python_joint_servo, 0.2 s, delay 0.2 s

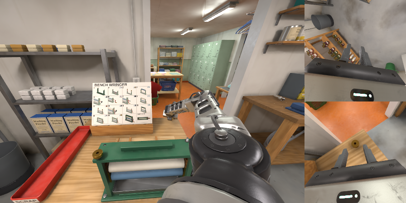R joints 73 81 -113 59 52 -37 -88, 342 -787 51, 16 -69 -71, -97 -23 0, 47. L joints 126 93 -92 136 93 -94 -70, 339 341 330, 48 0 -88, -81 38 -45, 28. Torso joints 472. Base. Head -58 25. Camera 88 -78 539, 48 -77 -42, -85 -53 0
right.servo_j([1.269, 1.417, -1.977, 1.026, 0.904, -0.654, -1.538])
right.gripper.move(0.047)
left.servo_j([2.196, 1.628, -1.604, 2.372, 1.628, -1.638, -1.213])
left.gripper.move(0.028)
torso.move(0.472)
base.move(0.000, 0.000, 0.000)
head.move(-1.009, 0.432)

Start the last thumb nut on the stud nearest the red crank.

right.servo_j([1.103, 1.228, -1.987, 0.657, 1.212, -0.476, -1.735])
head.move(-1.007, 0.431)
